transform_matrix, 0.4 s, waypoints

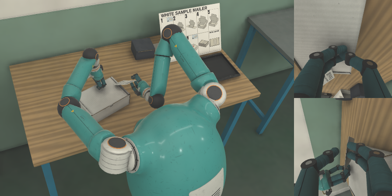R 458 -157 956, 92 -17 -34, -35 -2 -94, 16, tips 0 -17 145, 12 17 147, -12 16 147. L 573 -26 895, 1 -20 -98, 100 4 0, 0, tips 0 0 142, 12 0 142, -12 -3 144. Base. Camera -416 582 2123, 48 -46 -75, -61 -78 10
right matrix: -0.150 -0.351 0.924 0.458 -0.986 -0.016 -0.166 -0.157 0.073 -0.936 -0.343 0.956; gripper: 0.016; thumb: 0.000 -0.017 0.145; index: 0.012 0.017 0.147; middle: -0.012 0.016 0.147
left matrix: -0.034 0.999 0.012 0.573 0.979 0.036 -0.202 -0.026 -0.202 0.004 -0.979 0.895; gripper: 0.000; thumb: 0.000 0.000 0.142; index: 0.012 0.000 0.142; middle: -0.012 -0.003 0.144
base: 0.000 0.000 0.000

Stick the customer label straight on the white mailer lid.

right matrix: -0.149 -0.352 0.924 0.459 -0.986 -0.016 -0.166 -0.157 0.073 -0.936 -0.344 0.956; index: 0.012 0.016 0.147; middle: -0.012 0.016 0.146
left matrix: -0.035 0.999 0.008 0.574 0.979 0.036 -0.203 -0.030 -0.203 0.001 -0.979 0.905; thumb: 0.000 -0.006 0.139; index: 0.012 0.004 0.142; middle: -0.012 0.000 0.142
